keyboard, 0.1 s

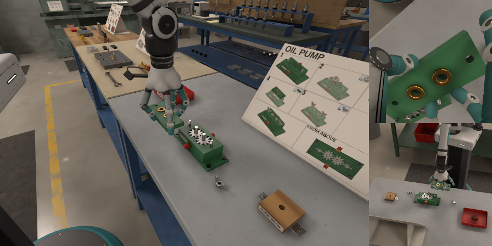R -58 325 522, 0 100 1, 85 0 52, 57, tips 0 -37 146, 91 -30 144, 20 30 146, -20 30 146, -91 -29 144. Base. Camera 432, 0 57 82, 100 0 0

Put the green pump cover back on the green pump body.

> d24 s8 x15
